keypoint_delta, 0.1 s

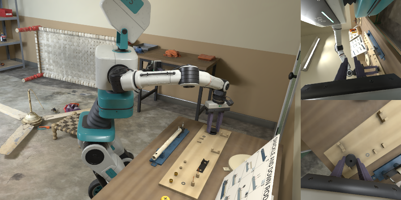R 384 669 1245, -1 100 0, -96 -1 -29, 44. L 106 457 1446, 22 0 -98, 0 100 0, 24. Base. Camera 701, 2 38 92, 100 -6 0

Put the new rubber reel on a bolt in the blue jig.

R500479500496499500507501501 L501500500 B500500500
